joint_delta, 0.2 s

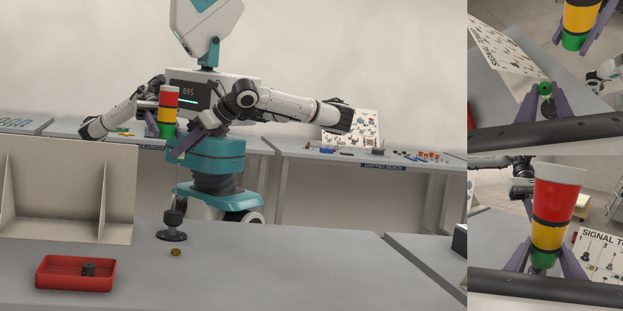R joints 54 16 -61 131 34 -64 32, 372 162 281, 39 85 -34, 91 -42 0, 54. L joints 97 87 -87 113 -53 69 -49, 412 262 245, 20 -66 -72, -96 -29 0, 28. Torso joints 352. Base. Camera 1518 1425 514, -74 -65 -16, -67 74 11

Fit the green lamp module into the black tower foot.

R500500500500500499500490 L472506486507491468476490 B500500500
